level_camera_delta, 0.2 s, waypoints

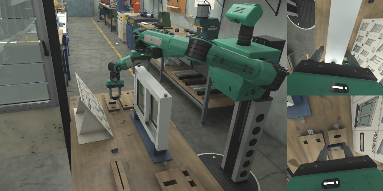R -181 683 1370, -1 100 -9, -95 -4 -32, 49. L -8 441 1233, 0 100 0, -96 0 -29, 76. Base. Camera 1577, 1 44 90, 100 -2 0

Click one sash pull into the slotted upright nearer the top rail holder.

R520482541482495502492 L500499501500499500500 B499500500
